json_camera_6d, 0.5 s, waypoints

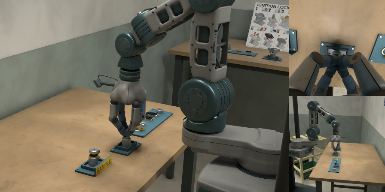R -52 101 1424, -6 95 31, 87 -10 48, 0, tips 0 -8 156, 8 0 157, 0 9 157, -9 0 157. Camera 594, 6 -95 -31
{"arm": {"position": [-0.052, 0.101, 1.424], "rotation": [-0.488, -0.300, 0.820, 0.871, -0.101, 0.481], "gripper": 0.000, "thumb": [0.000, -0.008, 0.156], "index": [0.008, 0.000, 0.157], "middle": [0.000, 0.009, 0.157], "ring": [-0.009, 0.000, 0.157]}}

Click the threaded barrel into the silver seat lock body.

{"arm": {"position": [-0.052, 0.118, 1.429], "rotation": [-0.488, -0.298, 0.820, 0.871, -0.102, 0.481], "gripper": 0.000, "thumb": [-0.001, 0.017, 0.139], "index": [-0.031, 0.000, 0.122], "middle": [-0.002, -0.031, 0.122], "ring": [0.031, 0.000, 0.121]}}
